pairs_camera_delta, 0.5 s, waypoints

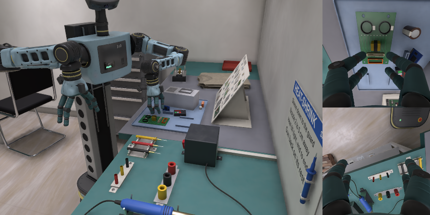R -295 23 881, 2 91 42, 60 -35 72, 112, tips 19 -66 131, 19 66 131, -19 66 131, -19 -66 131. L -20 7 1252, 15 91 38, 29 -41 86, 39, tips 19 27 131, 19 -28 131, -19 -27 131, -19 27 131. Base. Camera 602, -2 -91 -42

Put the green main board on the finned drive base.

R: position x=+0 y=+0 z=+0 rotation rx=+0.0 ry=+0.0 rz=+0.1 | L: position x=+0 y=+37 z=+16 rotation rx=-0.4 ry=+0.4 rz=+0.3 grip=-1 thumb thumb_x=+0 thumb_y=+0 thumb_z=+0 middle middle_x=+0 middle_y=+0 middle_z=+0 ring ring_x=+0 ring_y=+0 ring_z=+0 | base forward=+0 left=+0 turn_left=+0.0
